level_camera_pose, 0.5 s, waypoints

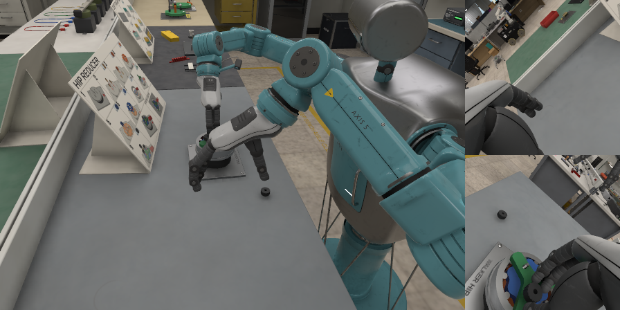R -40 458 769, 0 100 0, 2 0 -100, 24, tips 15 27 124, 24 67 125, 6 64 125. L 9 349 418, -1 100 0, 99 1 17, 96, tips 15 12 123, 21 -106 124, 4 -106 125. Base. Camera 1409, 2 58 81, 100 -3 0
R490615442500600500502500400024t500500500i500500500m500500500 L502587354499600500599501517096t500500500i500500500m500500500 B500500500

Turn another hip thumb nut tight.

R490615442500600500583500444017t500504501i500495500m500498501 L502587354500600500599500517096
